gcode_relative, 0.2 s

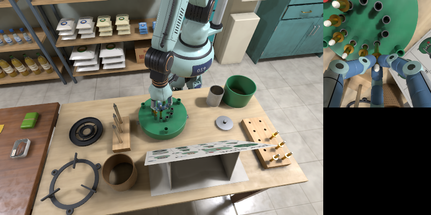R 262 -387 176, 0 1 -100, 97 -26 0, 4, tips 0 -10 146, 8 5 146, -8 5 146. Base. Camera 654 -610 766, -52 30 -80, 52 86 -1

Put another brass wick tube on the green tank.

G91 G1 X-0.1 Y0.1 Z-4.0 A0.4 B0.0 C0.0 S4.0
